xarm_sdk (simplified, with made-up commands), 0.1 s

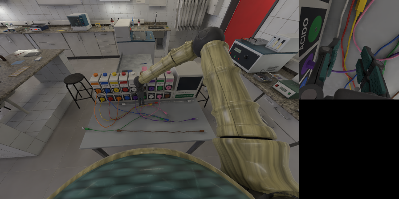R 746 31 77, 0 -1 -100, -99 -12 0, 44. Camera 128 -6 777, 67 -5 -74, -7 -100 0
arm.set_servo_cartesian([746.1, 30.8, 77.2, -179.8, -0.4, -83.0])
arm.set_gripper_position(331)

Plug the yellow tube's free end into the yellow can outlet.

arm.set_servo_cartesian([751.7, -6.8, 77.8, -180.0, -0.9, -83.7])
arm.set_gripper_position(332)
